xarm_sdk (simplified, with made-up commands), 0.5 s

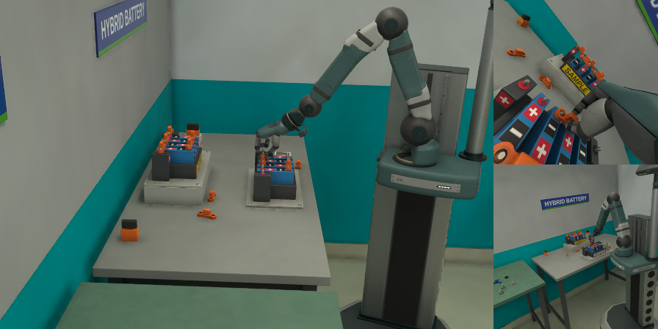R 152 -485 126, -7 -20 -98, 29 -94 18, 2, tips 15 35 123, 16 58 126, 7 45 63. Base. Camera 1938 162 798, -87 -34 -35, -38 93 3
arm.set_servo_cartesian([152.1, -485.4, 125.8, 169.8, 7.0, 16.1])
arm.set_gripper_position(15)
arm.move_thumb(15.1, 35.1, 123.3)
arm.move_index(16.0, 58.5, 125.8)
arm.move_middle(6.6, 45.0, 63.1)
base.move(0.0, 0.0, 0.0)

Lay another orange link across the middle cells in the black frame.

arm.set_servo_cartesian([151.9, -485.9, 123.7, 169.8, 7.0, 16.1])
arm.set_gripper_position(112)
arm.move_thumb(15.1, 27.3, 123.7)
arm.move_index(14.9, 65.1, 124.8)
arm.move_middle(6.6, 43.5, 71.6)
